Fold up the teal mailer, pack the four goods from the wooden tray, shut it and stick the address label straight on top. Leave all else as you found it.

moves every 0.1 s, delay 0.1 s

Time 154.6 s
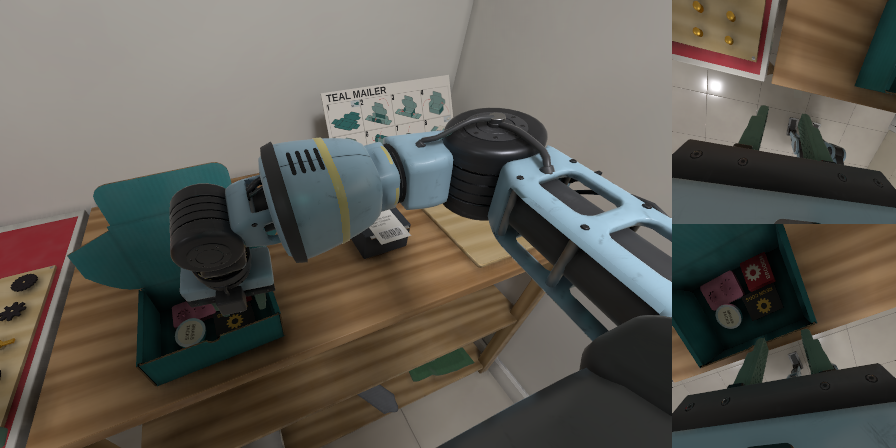C542 R461607321495598520597500523045e540543324 L393608275495599513593500537041e359552199 E479542

E600493
E594494
E567496
hold
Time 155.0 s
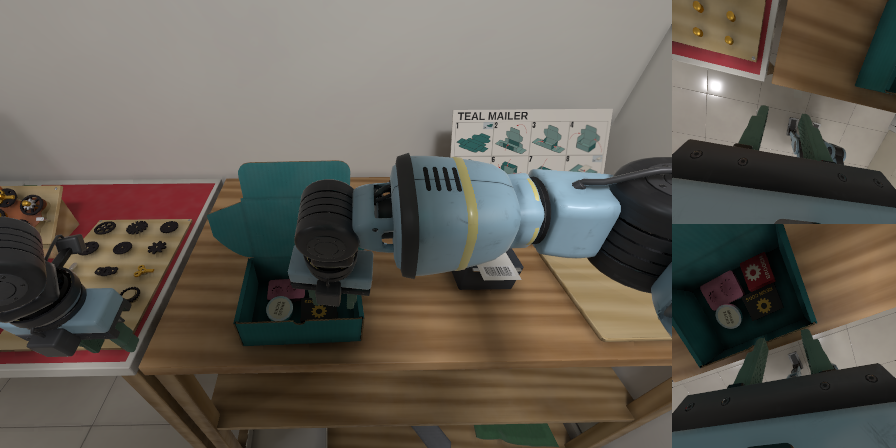C540 R499607327503598521599500484045e573544300 L418608311500599514600500499041e358553254 E501540

hold
hold
hold
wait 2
R509494512502487502500 L517486509502513504500
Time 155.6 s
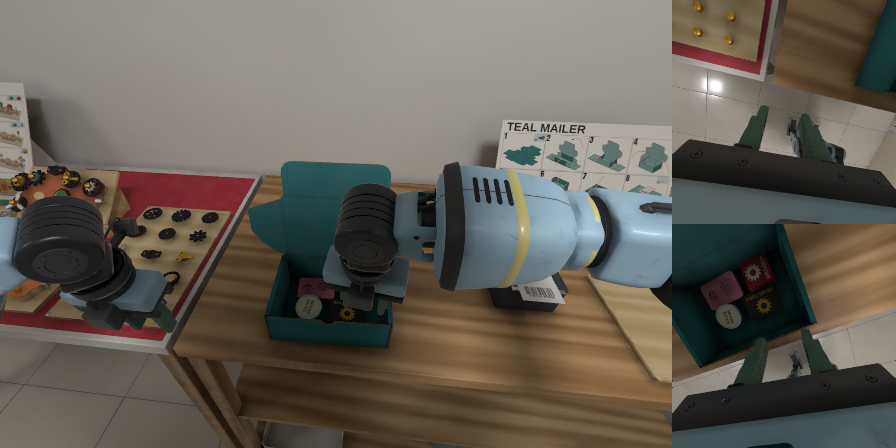C540 R507607326505598521597500476045e578544293 L425609317501599514600500490041e361553265 E506540

R519487524505473504500 L534471517504525507500
R525484529506468505500 L543464521505530509500
R524485528506467505500 L543465521505530509500
R522484528506467505500 L542465521506530508500
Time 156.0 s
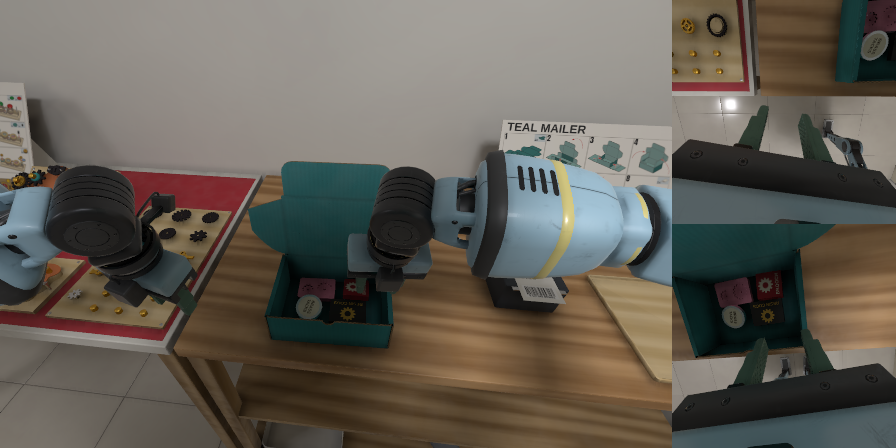C540 R513603334493596525600506506045e588543290 L437599323498598519592509462041e369552277 E506540

R521484527506467505500e524500488 L541465521506531508500e536482533
R523485527506467505500 L542465522505531509500e537479530
R523484526506468505500 L542465521505530509503e537479526
R523485526505467505500 L542465521505530508500
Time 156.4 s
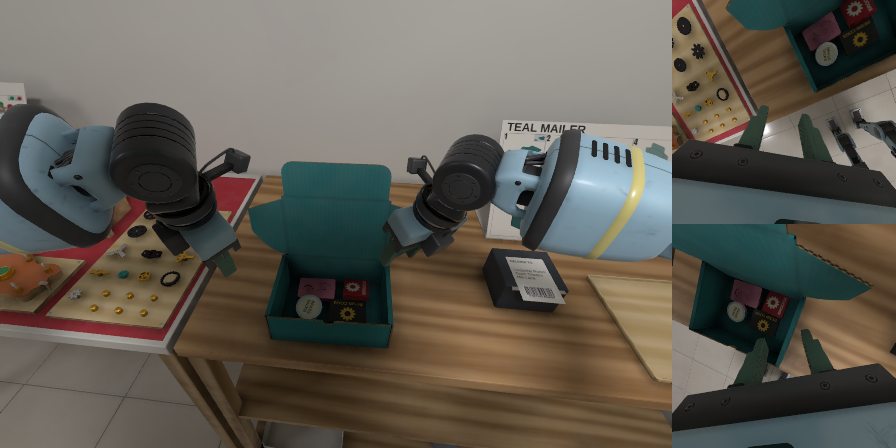C540 R523596346473593525584511553045e599544285 L455584332496596528564524427041e384545292 E506540

R522484525506467504500 L541465521506530508500
R523485525506467504500 L540467521506530508500
R523485524506468504500 L537470522506529508500
R520487521505471504500 L530476523504523506500
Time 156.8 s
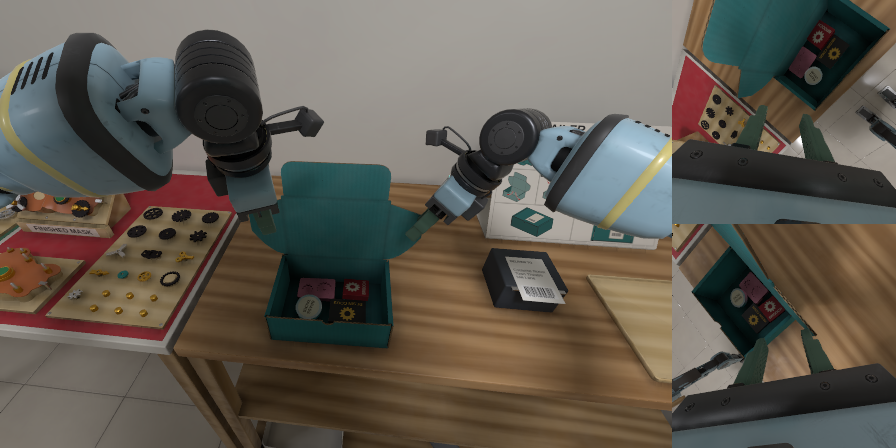C540 R534589359454588513544510589045e597547286 L474568342500593537517536408044e404535302 E506540

R517490518505476504500 L522482523503516504500
R514491516504479503500 L517486525503511503500
R509494509503487502500 L513490537502507502500
R503498503 L508496546e525495505
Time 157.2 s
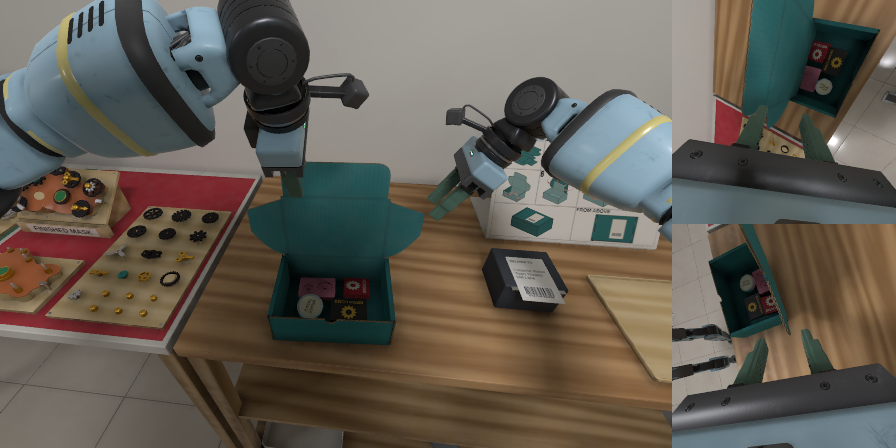C540 R540584366447585502514506599045e588547290 L483561351503592540496540409044e411532304 E506540

L504499533e517496503
L501499513
hold
hold
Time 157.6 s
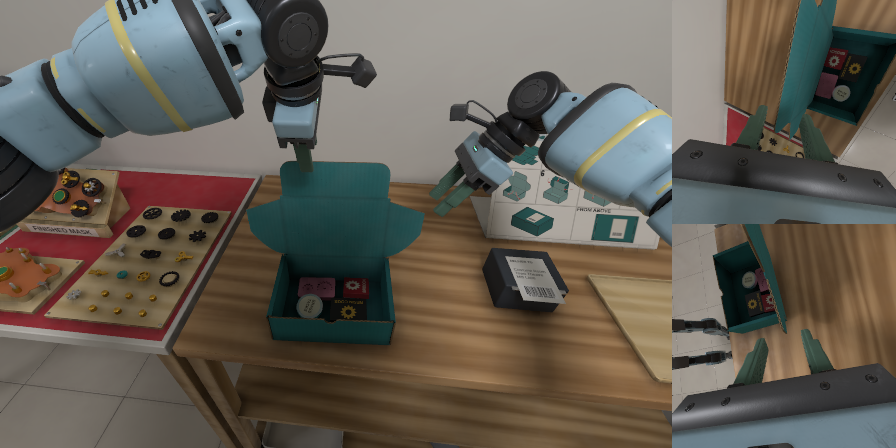C540 R541584366446584501510505599045e587546290 L485559364503592540493540409044e419530305 E506540

R500500500
hold
L501500500
R501500500
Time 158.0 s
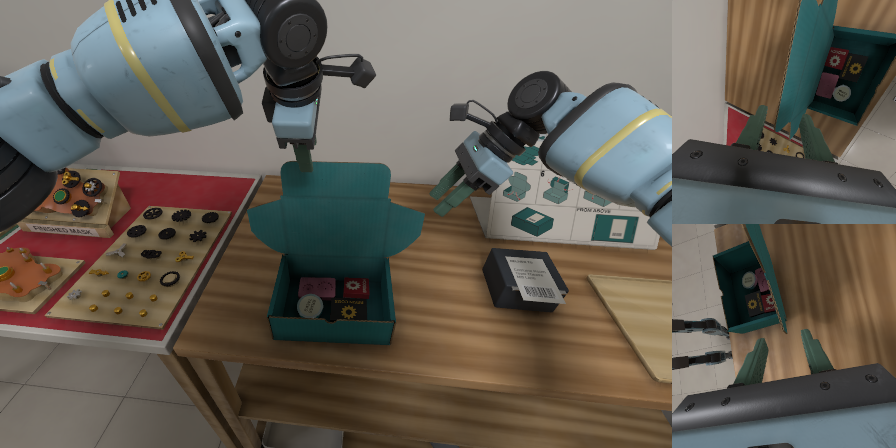C540 R541584366447585501510505599045e587546290 L485559364503591540493540409044e419530305 E506540

hold
R500500501 L500500501
hold
hold
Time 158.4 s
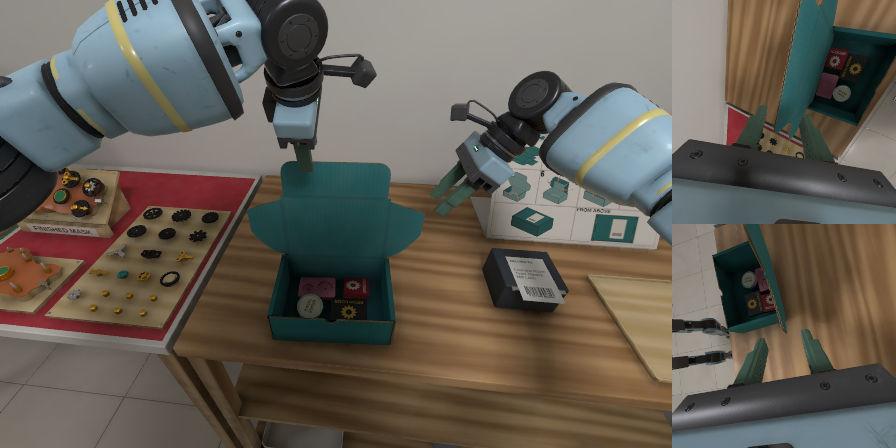C540 R541584366447585501510505599045e587546290 L486559364503591540493540409044e419530305 E506540

R491513500500498500500 L501516507500499500500
R481527499499495500500 L501530514500498500500
R476535500499494500500 L501531514500498500500
R478530501500494500500 L501519509
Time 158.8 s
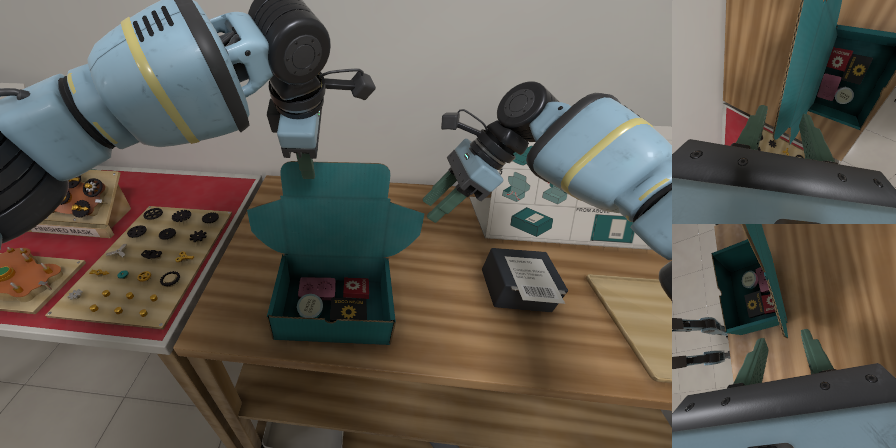C540 R537589366447584499506505600045e583549292 L486565367503592540494540409044e420534306 E506540

R487519499 L501511499501499500500
R495506499500499500495 L500505492502500500479
L499504487505500500500
R499500500500500500480 L499505484506500500460
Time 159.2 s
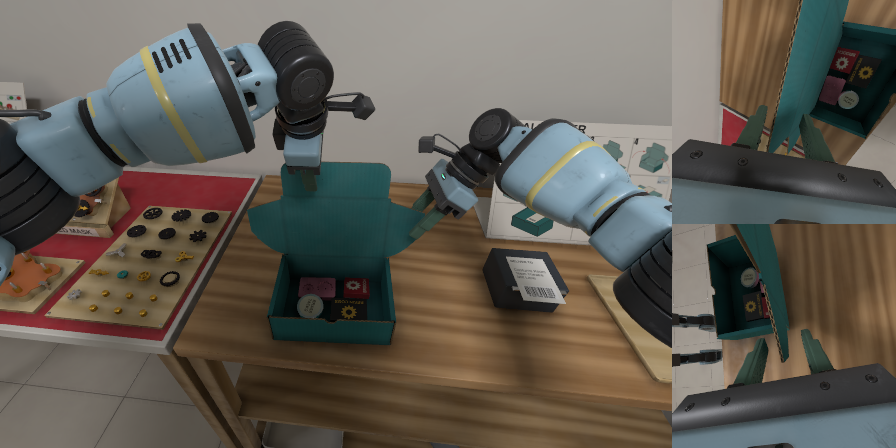C540 R531597366447584496501506600040e577553293 L486571368502591542496542409043e419537306 E506540

L499504489504500500472
hold
hold
R501500500500500500480
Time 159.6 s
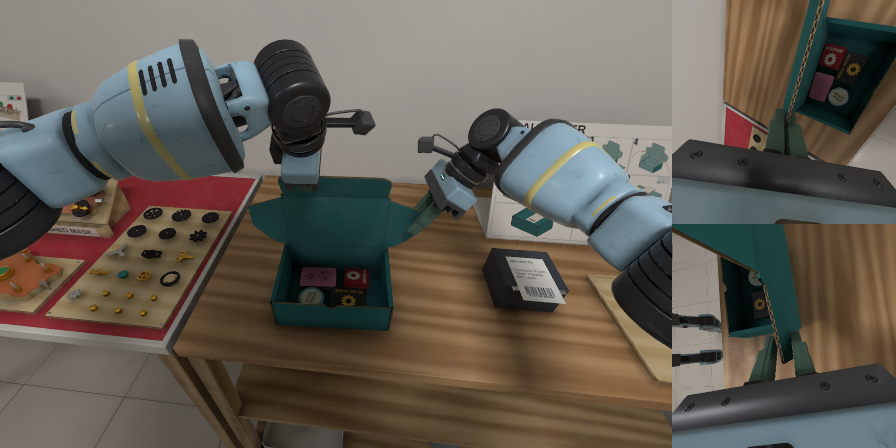C540 R531598366447584496501506600020e577553293 L486573363502588547495547412002e415538306 E506540

hold
R500500499
hold
L500500500503500499500
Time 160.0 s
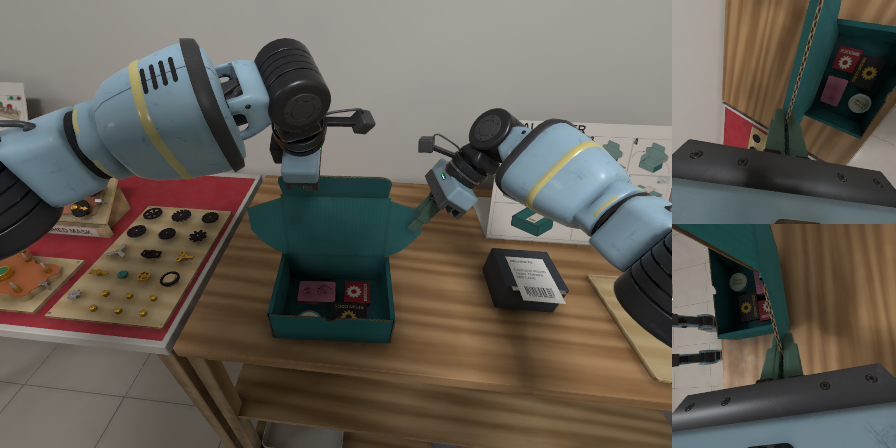C540 R531597366446584496501505600002e578553293 L486573363502589546496546411002e416538306 E506540

L500503498512500499500e488501497
L500506495522500499500
L499507493526500499500
L499509492527500499500
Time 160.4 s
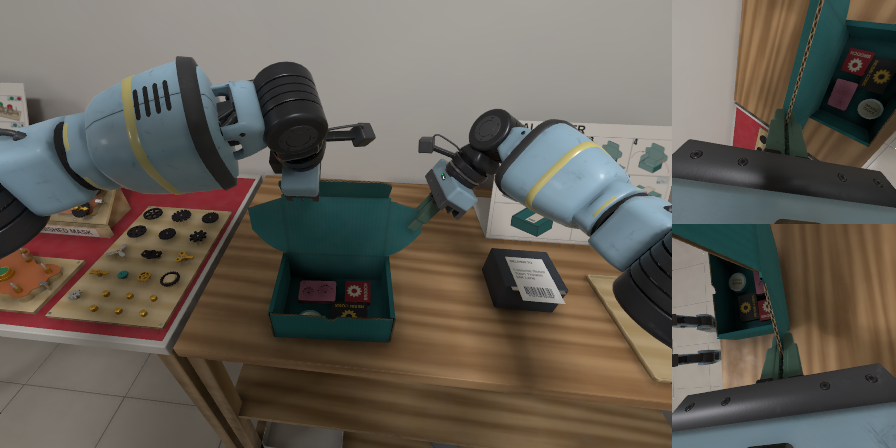C540 R531598367447585497501504600002e577553293 L486574363503580560496560420002e411539305 E506540

L500508494527500499500
L500508495526500500500
L500508496526500500500e499517500
L500509496526500499500e502518500
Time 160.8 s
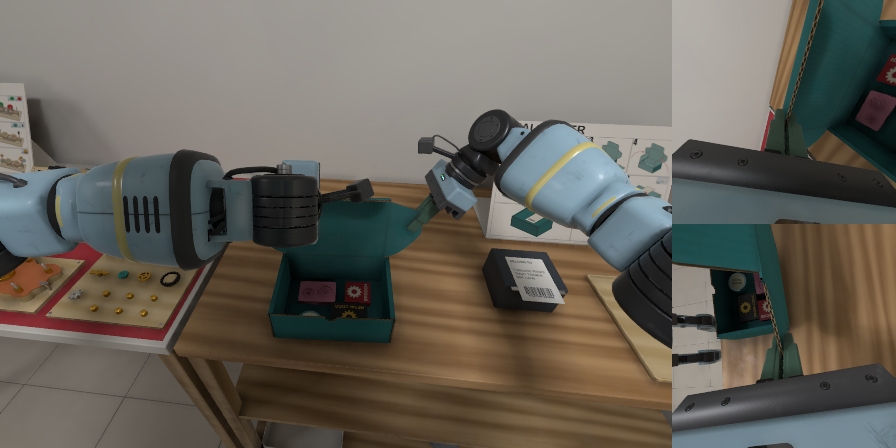C540 R531598367447585497501505600002e577553293 L485577360504550587498587450002e406546303 E506540

L500509497526500500500
L500509498526500500500
L501509499526500500500
L501508499525500500500e511519501
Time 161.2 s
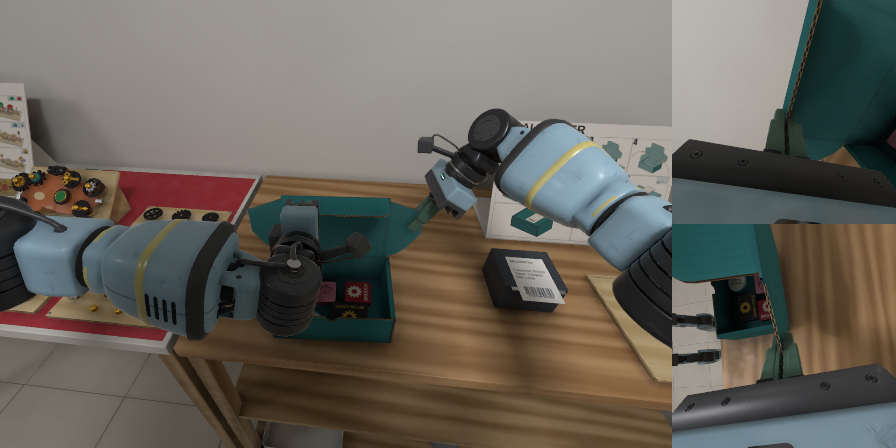C540 R531598367447585497501505600002e577553293 L485581359504512599500599488002e408555303 E506540

L501505499516501500500e508511501
L501501499506501501540
L501499499501501501540
L500500499500501500540
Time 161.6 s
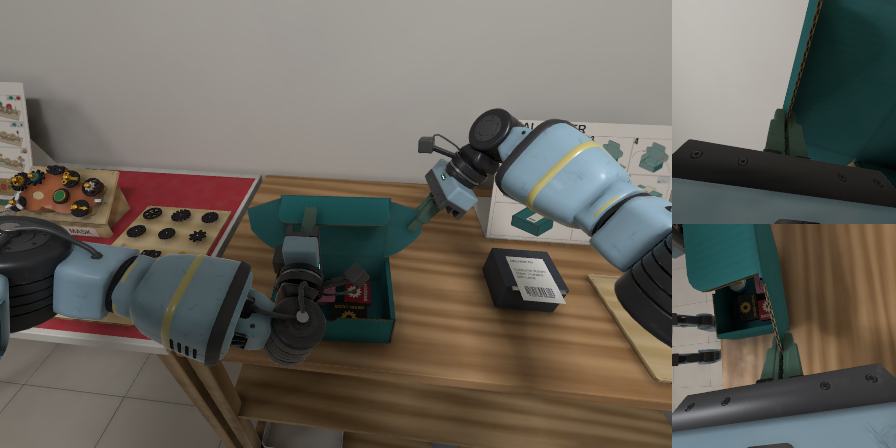C540 R531598366447585496501505600002e578553293 L485582358504488599501599512011e411560303 E506540

L500502500499500500538
L500501500
hold
hold
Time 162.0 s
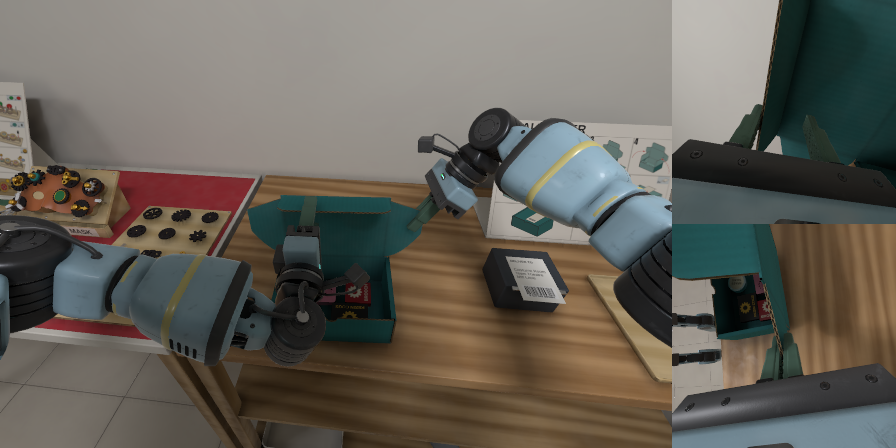C540 R531597366447585496501505600002e577553293 L486583358505489599501599511056e411560303 E506540

hold
hold
L499500500
R499499499
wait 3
L499492502486500501503
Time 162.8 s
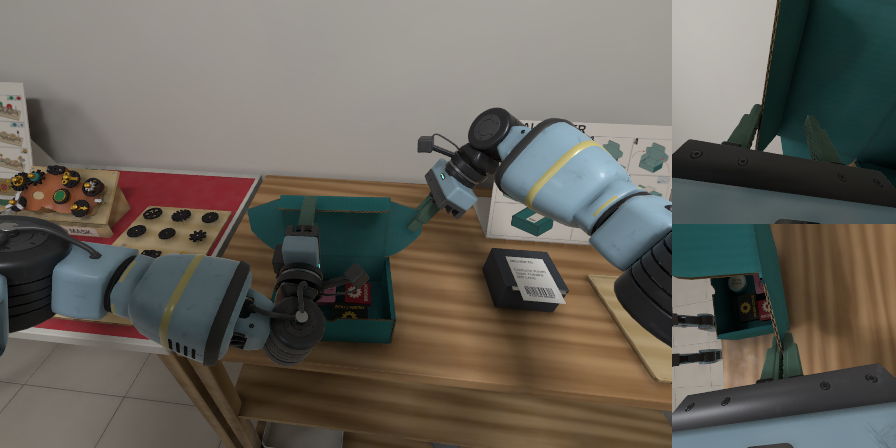C540 R531597366447585496501505600002e578553293 L485583358505489599501599511056e411560303 E506540

L499485502474500502504
L500483497476500501500e490473500
L500489490483500501500
L497491482491500500500
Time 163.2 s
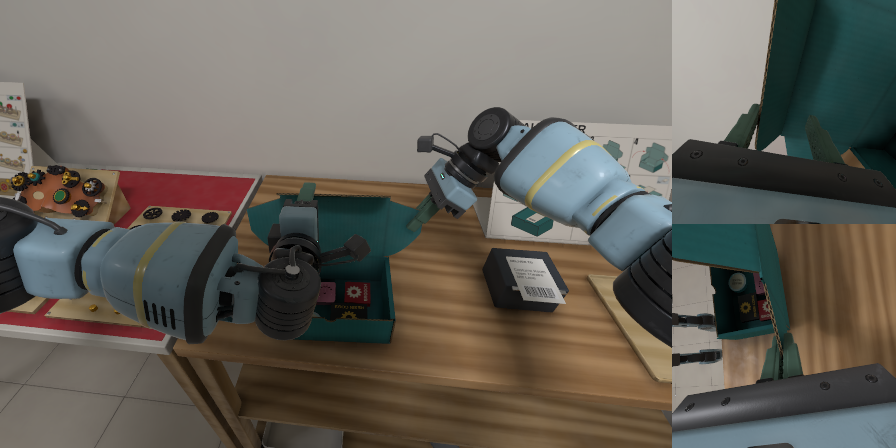C540 R531597366447585496501505600002e577553293 L485578358505515599499599485060e407553303 E506540

L493494477495501499500
L487499484488503496497
L481504495477505493495
L476508504471507492500e457485480
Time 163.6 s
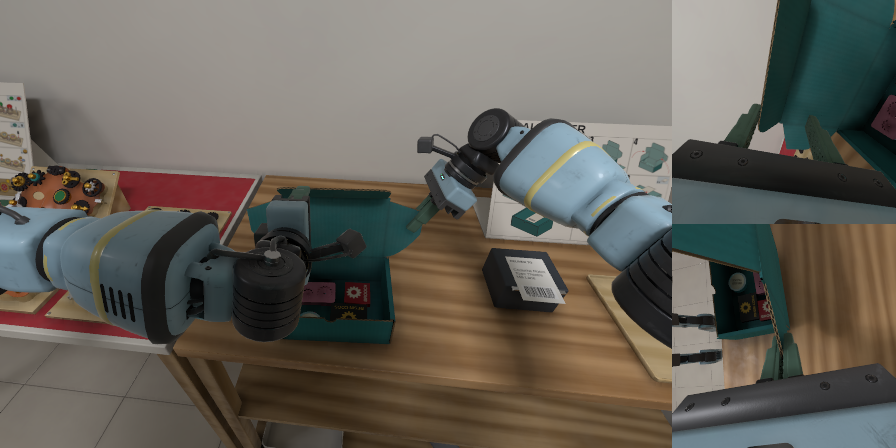C540 R531598366447585496501505600002e577553293 L482576350507530595500595470057e401550301 E506540

L474509507469508491497e458484477
L473509508469508490500
L473508507469508490497e472496480
L472508506469507491500e480508485
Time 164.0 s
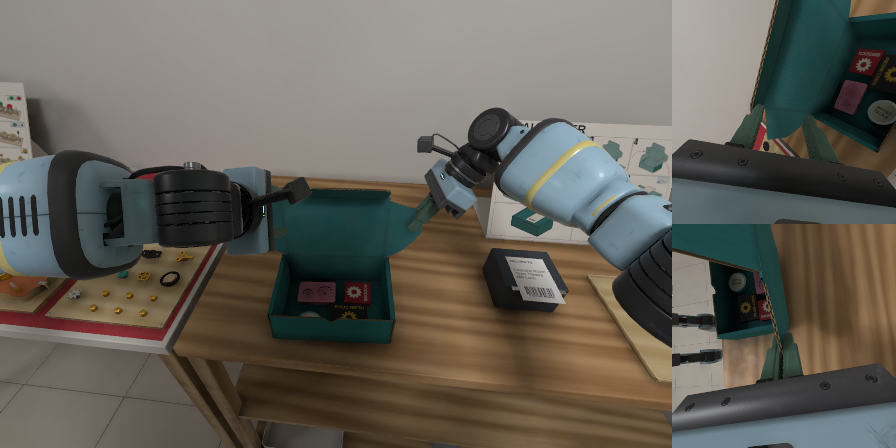C540 R531597366447585496501505600002e577553293 L472580352523566572506573432052e384544292 E506540

L472507505468507490500e489510491
L474507505468508490500
L475506505468509490495
L479505505470508491500
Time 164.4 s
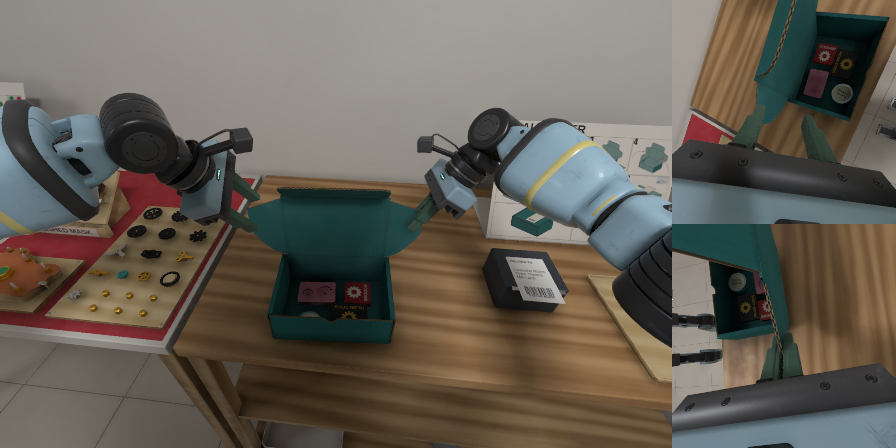C540 R531597366447585496501505600002e577553293 L460582355540586533505534406049e379547288 E506540

L482503507472507492500
L487501518481505494500
L491501533492502497500
L494501535
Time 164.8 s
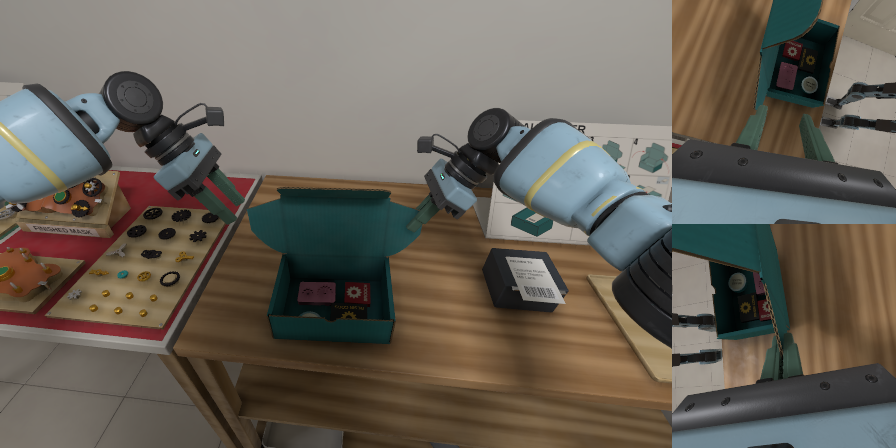C540 R531598366447585496501505600002e577553293 L452583361553584493496494400044e392548297 E506540

L497500521
hold
hold
hold
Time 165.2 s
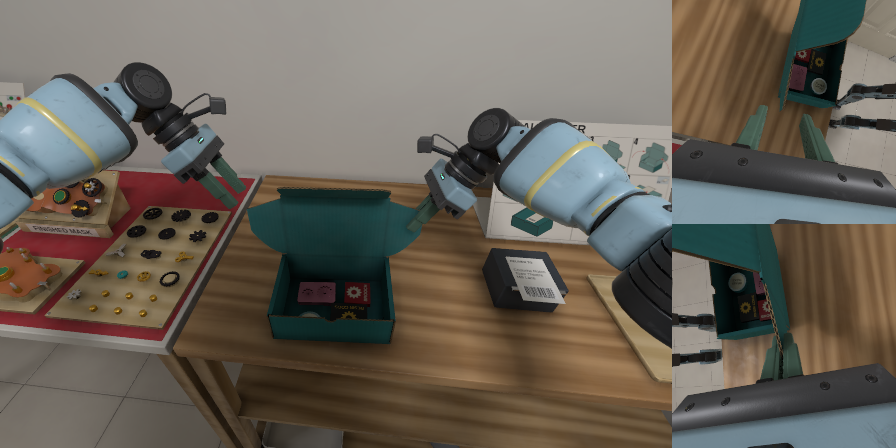C540 R531598366447585496501505600002e577553293 L451583369553584493496494400044e398548300 E506540

L501506490498490502492
L503510479496479504484e466503482
L503513471496474504500e461501477
L504512469496472504491
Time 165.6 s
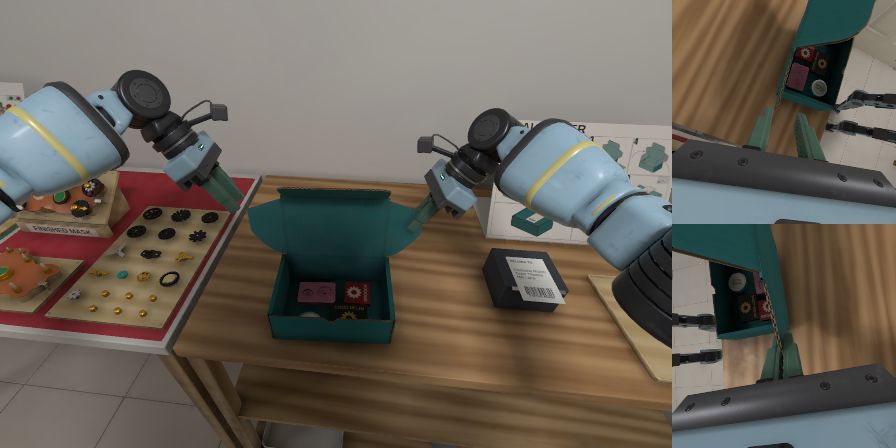C540 R531598366447585496501506600002e577553293 L451586364551586498511491401028e390548296 E506540

L505514468494470504500
L506515469494470504492
L508515472494470504500
L511514474494470504500
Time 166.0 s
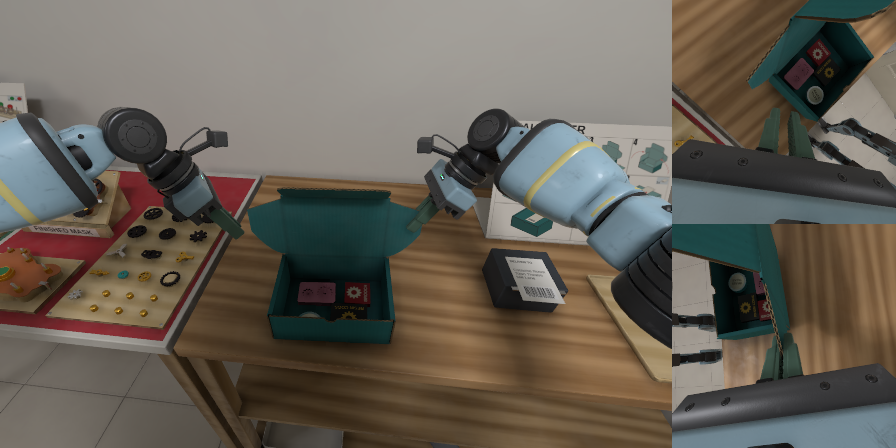C540 R531598366447585496501506600002e577553293 L453592351542590512552487416011e378549287 E506540

L518516477494471506500e506496506
L526520479493471508496e520496517
L536523483492471509500e535500527
Re500496500 L544524489492472509495e549503532
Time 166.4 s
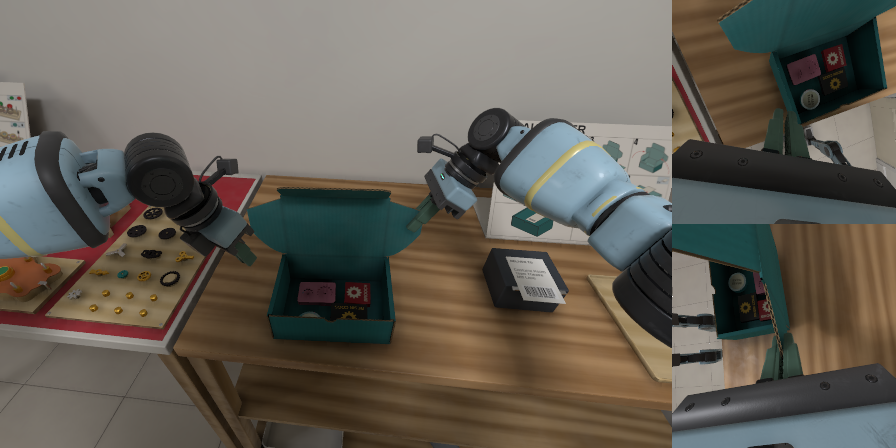C540 R531598366447585496501505600002e577553293 L460599341526595520584488447004e381547289 E506540

L547526492491472509500e560505533
L548524493492472509500
L536518495494479507500
L517507498
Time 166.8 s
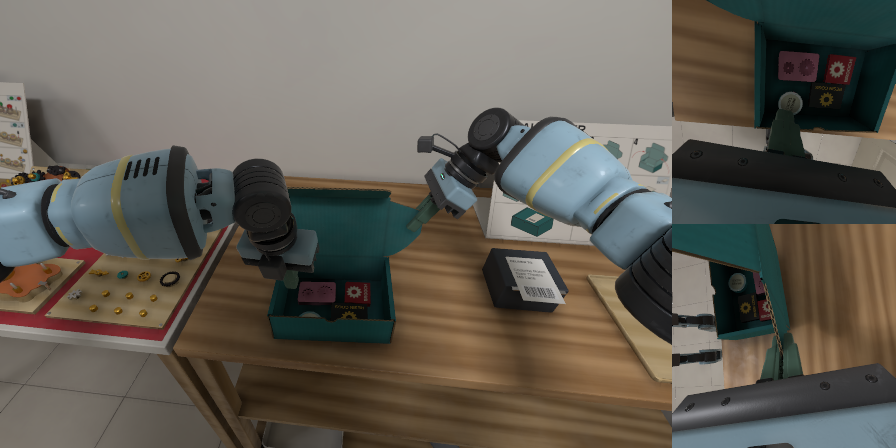C540 R531598366447585496501505600002e577552293 L480610337505599514599497486000e404550302 E506540

L502501499
L499500499500499500500
L500500500
hold
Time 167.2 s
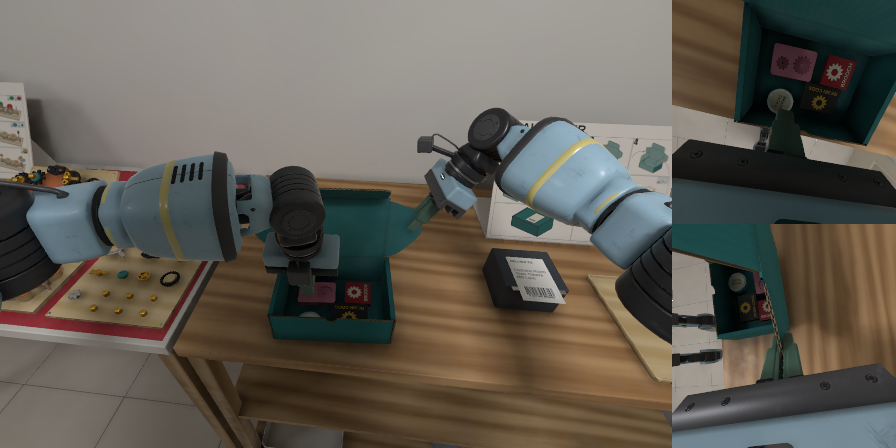C540 R531597366447585496501505600002e578552293 L484611337500599512600500495000e411551305 E506540

L499513500
L498533500
L497547500e501522498
L497549500e503522497
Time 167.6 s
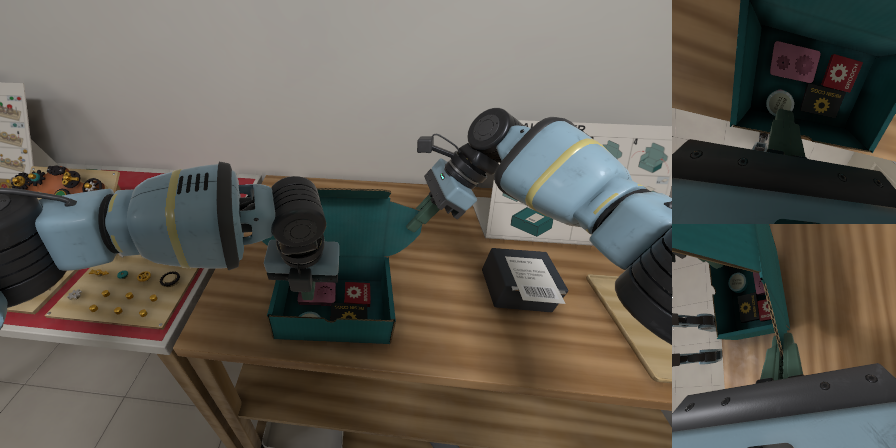C540 R531598366447585496501505600002e577552293 L484618337500599512600500495000e411554304 E506540

L498540500e503519497
L499525500
L500513500
L500506500
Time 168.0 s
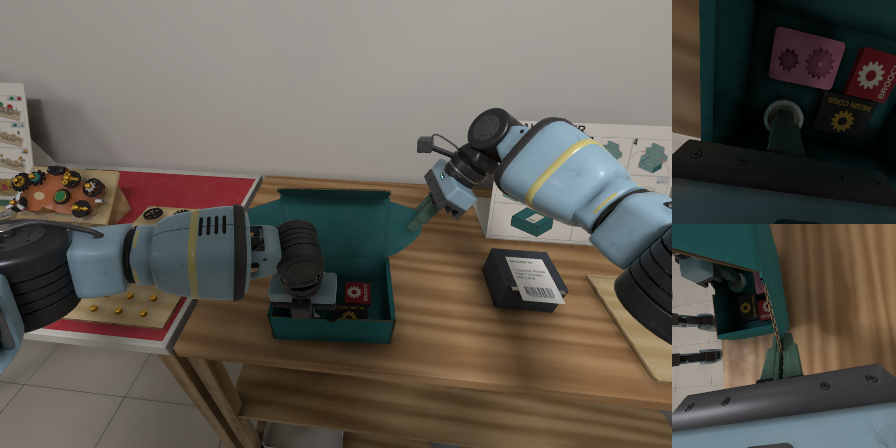C540 R531598366447585496501505600002e577552293 L483635337500599512600500495000e412562303 E506540

L500506502500499500500
L500506504
L500506507
L500506510
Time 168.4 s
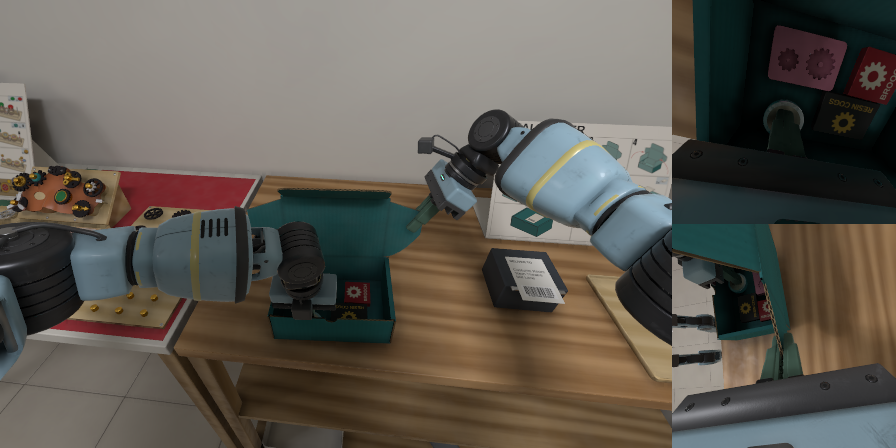C540 R531598367447585497502505600002e578552293 L483635338500599512600500496000e413563304 E506540

L499506511
L499506510
L499506507
hold
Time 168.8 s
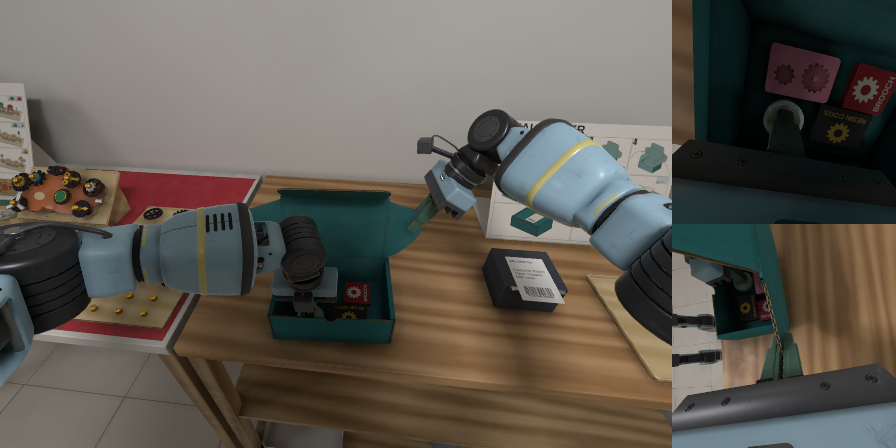C540 R531598366447585496501505600002e577552293 L483635342501599512600500496000e414563304 E506540

L498500502
L498492501
L499478500
L501466497e494480502
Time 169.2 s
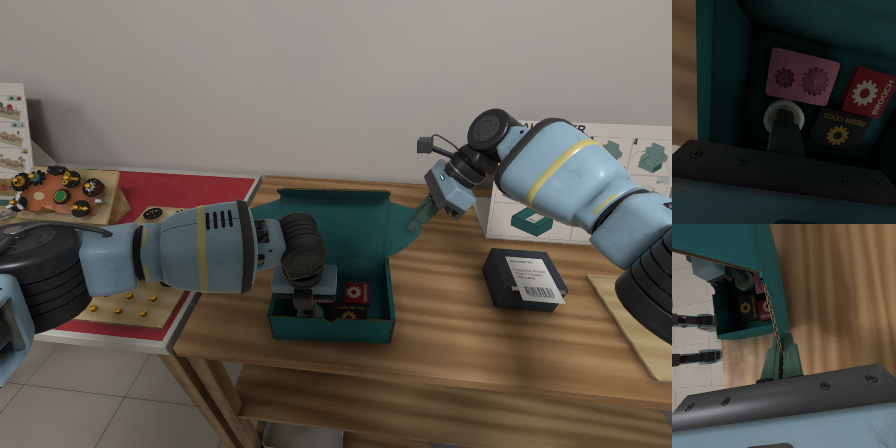C540 R531598366447585496501505600002e577552293 L483634342500599512600500496000e414562304 E506540

L501458495e494476502
L500454495e493476501
L500464496e495482501
L500484498
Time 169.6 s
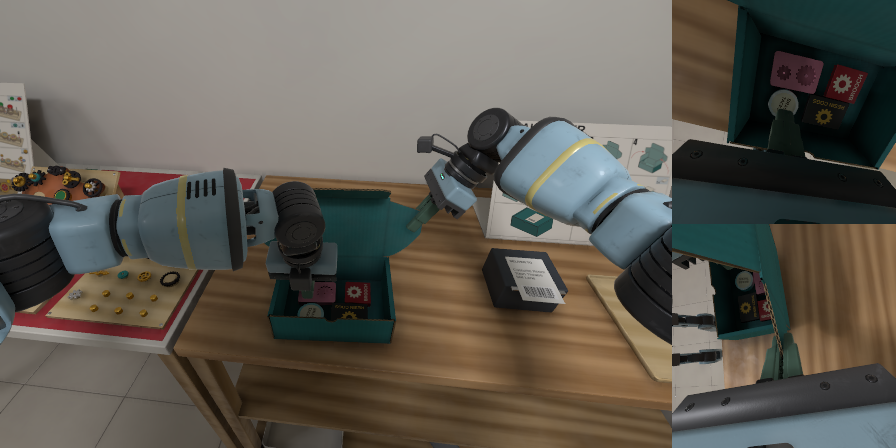C540 R531598366447585496501505600002e577552293 L483617341500599512600500496000e412553305 E506540

hold
hold
L496498500501502499510
L476489501504513495509
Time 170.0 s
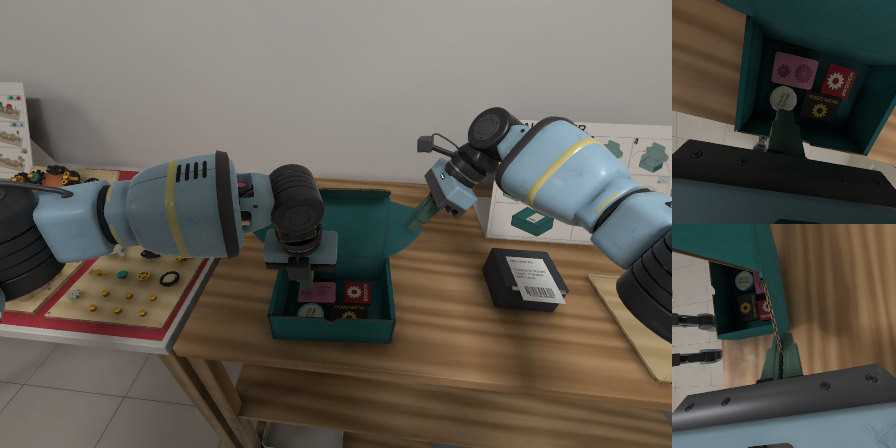C540 R531597366447585496501505600002e578552293 L483613340500599512600500496000e411551305 E506540

L455478503507525491516
L445472505509531489500
L447472507509532489515e437493462
L459474513509532490500
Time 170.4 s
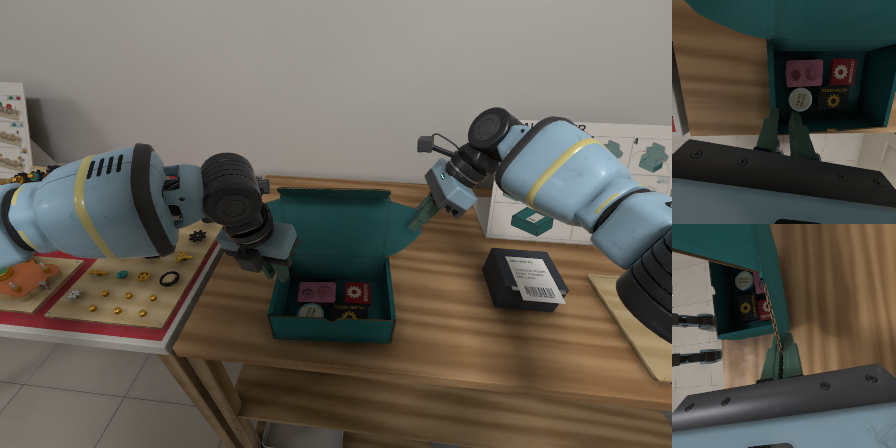C540 R531597366447585496501505600002e578552293 L468605341516597518594491466016e390549295 E506540

L471476520508533492506
L480480526507534494500
L487482530507534495507
L492483532507534495500
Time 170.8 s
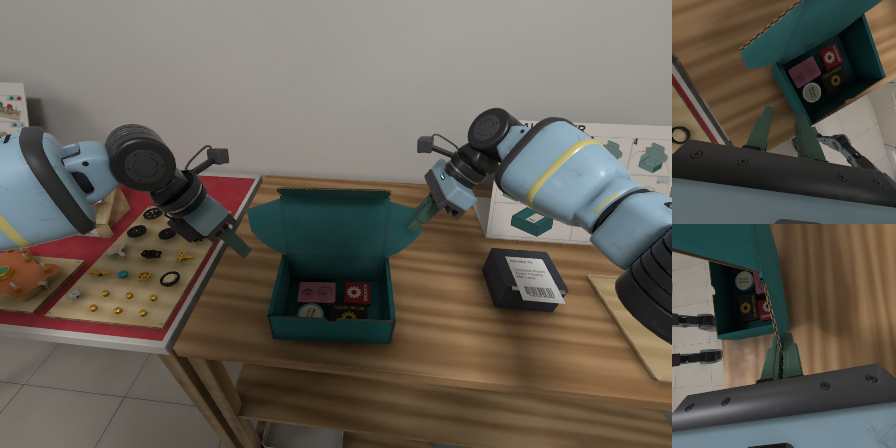C540 R531598366447585496501505600002e577552293 L453594351540590515560486421036e378549287 E506540

L495483534507534495507
L496484533507532496500
L497486530506528497500
L497489522505522497500
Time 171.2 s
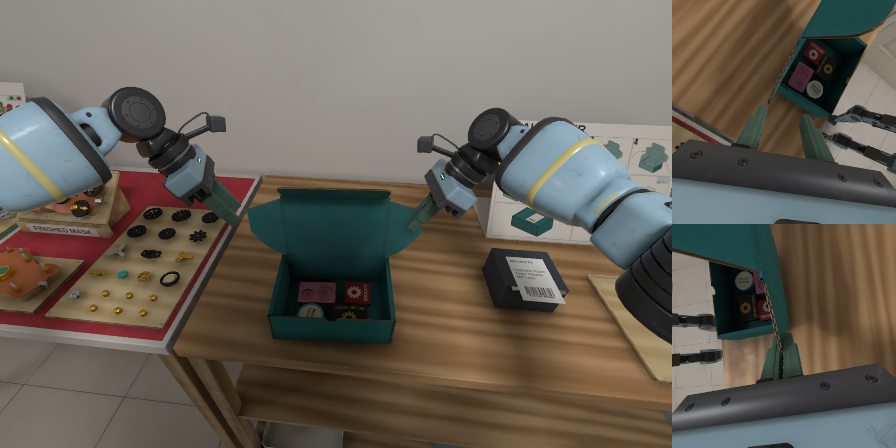C540 R531597366447585496501505600002e577552293 L451587363550586503521491403044e387549294 E506540

L498494511
L498499503501503500500
hold
hold
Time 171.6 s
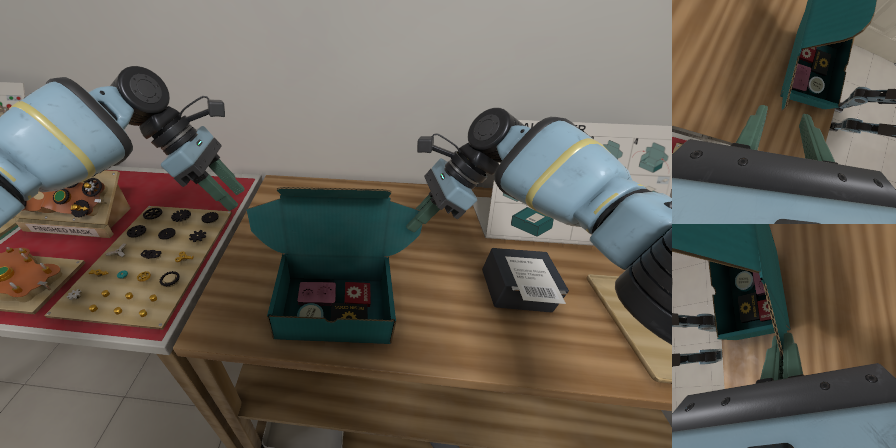C540 R531598366447585496501505600002e577552293 L450584369553585496501495400044e395548299 E506540

L510514499e502503501
L520528499e506509502
L525535498500501500500
L523532498
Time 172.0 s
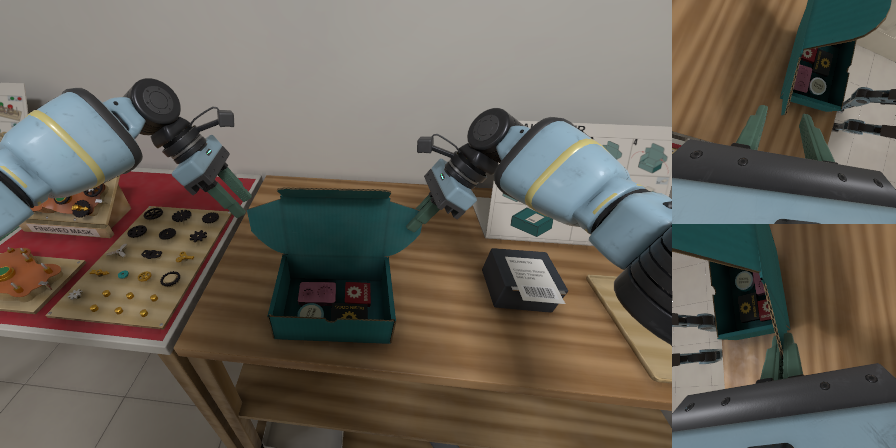C540 R531598366447585496501505600002e577552293 L456592369553585496501495400044e398552300 E506540

L516520498
L506508499500500500497
hold
L500500500500500500479
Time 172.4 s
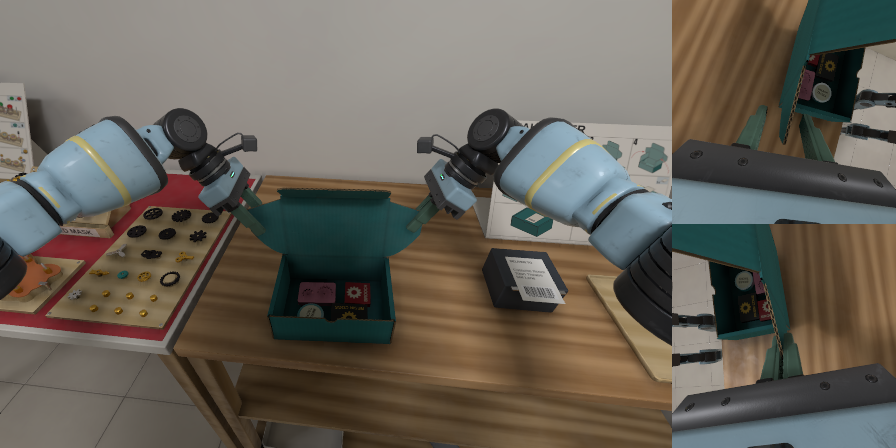C540 R531598366447585496501505600002e577552293 L461599368553585495500495400041e400555300 E506540

hold
hold
hold
L500500500500500500480
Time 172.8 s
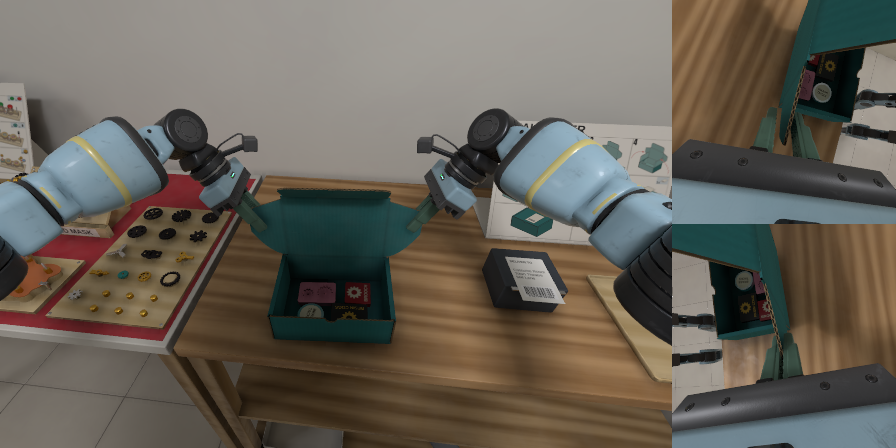C540 R531598366447585496501505600002e577552293 L461599368553585495500495400020e400555300 E506540

hold
hold
hold
R500499499500501500500 L500500500500499500500
